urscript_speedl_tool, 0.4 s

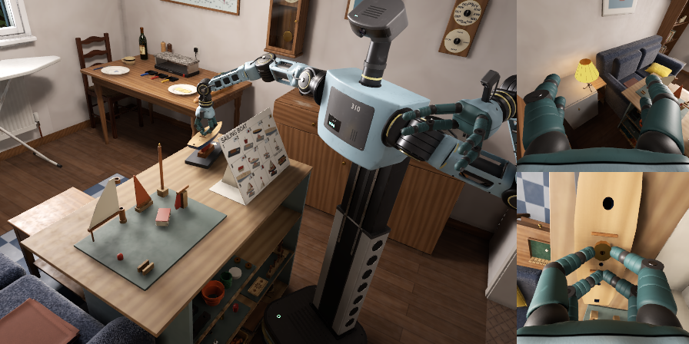R -188 784 1553, 1 100 0, 97 -1 -24, 17, tips 19 -17 130, 19 17 130, -19 5 126, -19 -5 126. L 349 278 592, -87 33 -38, -41 -2 91, 112, tips 19 66 131, 19 -66 131, -19 -66 131, -19 66 131. Base. Camera 924, 5 54 84, 100 -8 0

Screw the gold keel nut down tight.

speedl(in_tool([0.018, -0.039, 0.001, 0.01, 0.00, 2.23]), a=5) # right
rq_move(249) # right
set_thumb([0.000, 0.000, 0.000]) # right
set_index([0.000, 0.000, 0.000]) # right
set_middle([0.000, 0.000, 0.000]) # right
set_ring([0.000, 0.000, 0.000]) # right
speedl(in_tool([0.000, 0.000, 0.000, 0.00, 0.00, 0.00]), a=5) # left
rq_move(0) # left
set_thumb([0.000, 0.000, 0.000]) # left
set_index([0.000, 0.000, 0.000]) # left
set_middle([0.000, 0.000, 0.000]) # left
set_ring([0.000, 0.000, 0.000]) # left
set_base([0.000, 0.000, 0.000])
